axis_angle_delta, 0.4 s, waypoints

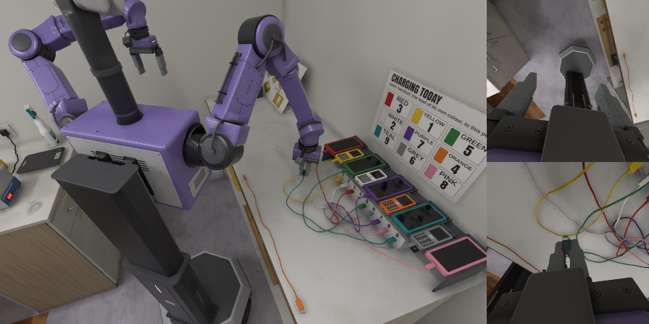R 327 -446 145, 1 1 -100, 1 -100 -1, 11. L 387 173 488, 0 0 -100, 0 -100 0, 94. Base. Camera -364 -493 828, 68 30 -67, 33 -94 -9

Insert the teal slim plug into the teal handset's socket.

right position: -7.9 -14.5 0.0; rotation: -0.02 0.01 -1.00 28.2; gripper: 0.0
left position: 0.0 0.0 0.0
base: 0.0 0.0 0.0
